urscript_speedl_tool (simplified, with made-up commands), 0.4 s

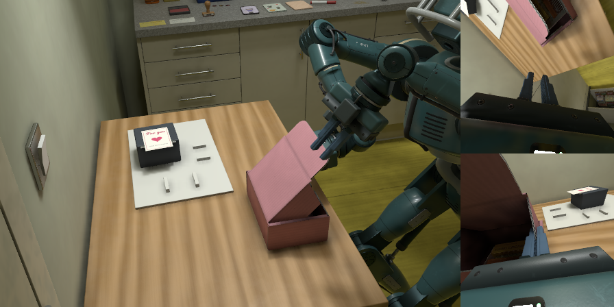R 108 661 1003, -97 13 -21, -22 -4 98, 2. L 154 486 768, -58 82 0, 58 41 -71, 16. Base. Camera 760, -2 54 84, 100 5 0

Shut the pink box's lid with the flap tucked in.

right: speedl(in_tool([0.000, 0.000, 0.000, 0.00, 0.01, 0.00]), a=5)
right: rq_move(255)
left: speedl(in_tool([0.099, -0.150, 0.005, -0.06, 0.68, -1.01]), a=5)
left: rq_move(120)
set_base([0.000, 0.000, 0.000])
